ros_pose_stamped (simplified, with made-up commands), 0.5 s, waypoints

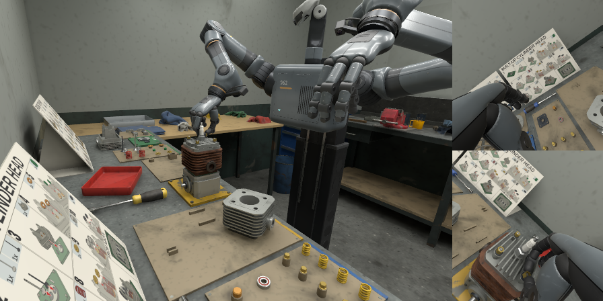R 513 -77 178, 1 -2 -100, 100 2 1, 0, tips 16 35 106, 25 56 109, 6 45 63, -13 42 57. L 540 372 326, 0 0 -100, -100 0 0, 96, tips 17 13 122, 29 -106 123, 6 -107 125, -18 -107 121. Base. Camera 976 585 379, -62 -73 -29, -77 64 4
right_pose: {position: {x: 0.5126, y: -0.0767, z: 0.1782}, orientation: {x: 0.700, y: 0.714, z: -0.004, w: 0.008}}
right_gripper: {position: 0.0000}
right_thumb: {thumb_x: 0.0164, thumb_y: 0.0355, thumb_z: 0.1064}
right_index: {index_x: 0.0247, index_y: 0.0560, index_z: 0.1088}
right_middle: {middle_x: 0.0056, middle_y: 0.0449, middle_z: 0.0633}
right_ring: {ring_x: -0.0135, ring_y: 0.0421, ring_z: 0.0569}
left_pose: {position: {x: 0.5396, y: 0.3719, z: 0.3260}, orientation: {x: -0.708, y: 0.707, z: 0.001, w: 0.000}}
left_gripper: {position: 0.0960}
left_thumb: {thumb_x: 0.0170, thumb_y: 0.0127, thumb_z: 0.1219}
left_index: {index_x: 0.0291, index_y: -0.1060, index_z: 0.1235}
left_middle: {middle_x: 0.0056, middle_y: -0.1070, middle_z: 0.1246}
left_ring: {ring_x: -0.0180, ring_y: -0.1070, ring_z: 0.1210}
base: {forward: 0.0000, left: 0.0000, turn_left: 0.000}

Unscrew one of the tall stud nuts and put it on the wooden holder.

right_pose: {position: {x: 0.5109, y: -0.0770, z: 0.1778}, orientation: {x: 0.865, y: 0.502, z: -0.003, w: 0.006}}
right_gripper: {position: 0.0023}
right_thumb: {thumb_x: 0.0162, thumb_y: 0.0326, thumb_z: 0.1066}
right_index: {index_x: 0.0248, index_y: 0.0588, index_z: 0.1088}
right_middle: {middle_x: 0.0056, middle_y: 0.0444, middle_z: 0.0637}
right_ring: {ring_x: -0.0135, ring_y: 0.0415, ring_z: 0.0570}
left_pose: {position: {x: 0.5396, y: 0.3711, z: 0.3262}, orientation: {x: -0.708, y: 0.707, z: 0.002, w: 0.001}}
left_thumb: {thumb_x: 0.0168, thumb_y: 0.0126, thumb_z: 0.1220}
left_middle: {middle_x: 0.0056, middle_y: -0.1069, middle_z: 0.1246}
